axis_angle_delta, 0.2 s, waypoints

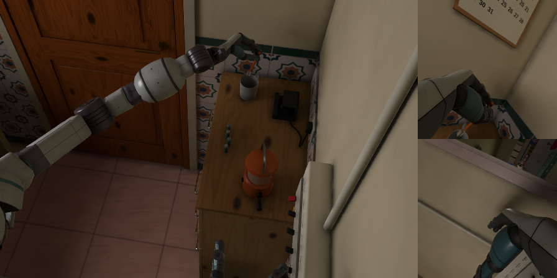R 778 -184 647, 49 85 17, 86 -51 9, 119, tips 21 -14 152, 30 130 154, 6 130 155. L 991 760 282, 86 -15 -50, -27 -94 -18, 4, tips 22 -45 153, 30 -69 155, 6 -70 154. Camera 638 -524 1618, 8 56 -83, 99 -11 1

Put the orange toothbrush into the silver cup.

right position: 0.0 0.0 0.0
left position: 0.0 0.0 -0.1; rotation: 0.38 0.64 0.67 0.4; gripper: 0.0; thumb: 0.1 -2.5 -0.9; index: -0.1 1.6 -0.6; middle: 0.0 0.7 -0.4
